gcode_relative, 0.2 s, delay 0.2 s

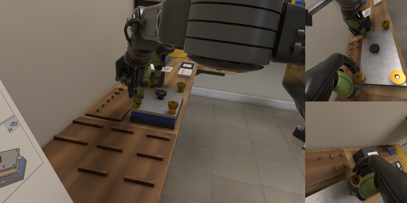R 486 -146 72, -1 0 -100, 64 -77 0, 36, tips 15 21 124, 24 72 125, 7 72 126, -10 40 65, -21 39 59. L 487 38 74, 0 0 -100, -47 88 0, 35, tips 15 -22 124, 24 -72 126, 6 -72 125, -10 -40 66, -21 -40 59. Base. Camera 330 717 327, 15 -92 -35, -98 -20 10

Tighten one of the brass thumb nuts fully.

T1 G91 G1 X-0.8 Y-0.9 Z0.8 A0.0 B0.1 C7.3 S35.9
